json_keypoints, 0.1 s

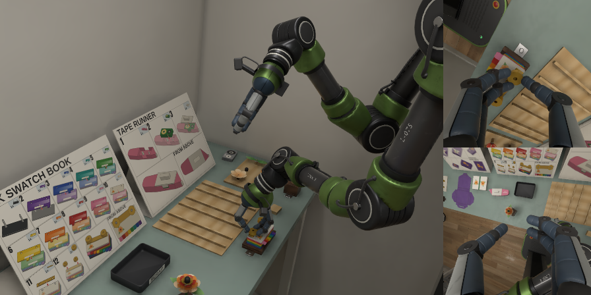R 460 160 1270, 31 31 -90, 29 -93 -22, 31, tips 0 -24 145, 12 24 147, -12 23 147. L 447 -1 880, 0 0 -100, 86 51 0, 13, tips 0 15 144, 12 -18 146, -12 -12 145. Base. Camera 117 996 1675, 37 -81 -46, -89 -46 9
{"right": {"points": [422.7, 122.5, 1378.0, 452.1, 183.3, 1275.7, 467.0, 136.1, 1264.5], "thumb": [0.0, -24.3, 145.3], "index": [11.5, 24.1, 146.6], "middle": [-11.5, 23.3, 146.6]}, "left": {"points": [446.4, -0.8, 999.9, 460.9, 7.1, 879.9, 432.5, -9.8, 879.9], "thumb": [0.0, 15.2, 143.5], "index": [11.5, -18.3, 145.8], "middle": [-11.5, -11.6, 144.8]}, "base": [0.0, 0.0, 0.000]}

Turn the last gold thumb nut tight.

{"right": {"points": [422.5, 122.8, 1378.0, 452.0, 183.6, 1275.6, 467.0, 136.2, 1264.5], "thumb": [0.0, -24.0, 145.5], "index": [11.5, 24.0, 146.7], "middle": [-11.5, 22.6, 146.5]}, "left": {"points": [446.5, -0.8, 1000.3, 455.6, 3.0, 880.3, 437.6, -5.9, 880.3], "thumb": [0.0, -0.8, 136.5], "index": [11.5, 0.7, 137.8], "middle": [-11.5, -3.6, 140.8]}, "base": [-0.1, 0.2, 0.000]}
